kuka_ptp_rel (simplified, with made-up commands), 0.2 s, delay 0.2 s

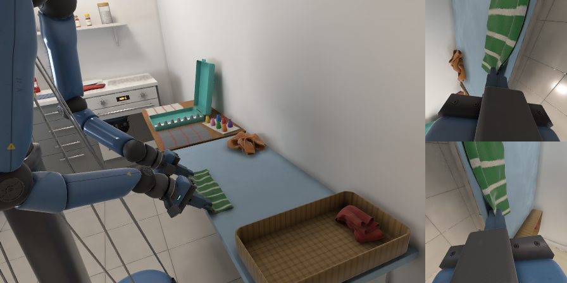R joints -34 -29 98 -49 -34 -23, 367 -139 23, 77 0 -64, 64 1 77, 3. L joints -52 -22 94 -52 -50 -11, 367 66 23, 76 0 -65, -65 0 -76, 5. Torso joints 807. Base. Camera 199 -833 540, 27 88 -40, 94 -34 -11

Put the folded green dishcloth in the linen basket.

R: PTP_REL {A1 2.57, A2 0.25, A3 3.01, A4 8.47, A5 -1.56, A6 -9.89}
R: GRIP(0.3)
L: PTP_REL {A1 2.45, A2 0.04, A3 2.81, A4 4.90, A5 -0.49, A6 -6.41}
L: GRIP(0.0)
